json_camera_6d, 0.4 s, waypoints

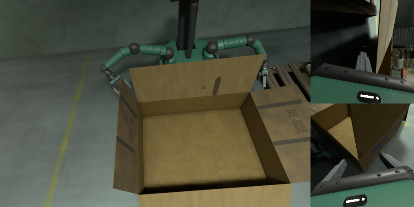R -270 -112 1540, 65 72 24, -60 68 -42, 110. L 1048 -167 1645, -1 100 -3, -45 -3 -89, 0. Base. Camera 1671, -9 -54 -84
{"right": {"position": [-0.270, -0.112, 1.540], "rotation": [0.467, -0.135, -0.874, -0.600, 0.678, -0.425], "gripper": 0.110}, "left": {"position": [1.048, -0.167, 1.645], "rotation": [0.895, -0.006, -0.445, -0.445, -0.030, -0.895], "gripper": 0.000}, "base": [0.000, 0.000, 0.000]}

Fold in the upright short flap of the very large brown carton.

{"right": {"position": [-0.269, -0.107, 1.548], "rotation": [0.467, -0.134, -0.874, -0.601, 0.677, -0.425], "gripper": 0.110}, "left": {"position": [1.048, -0.161, 1.654], "rotation": [0.896, -0.005, -0.445, -0.445, -0.031, -0.895], "gripper": 0.000}, "base": [0.000, 0.000, 0.000]}
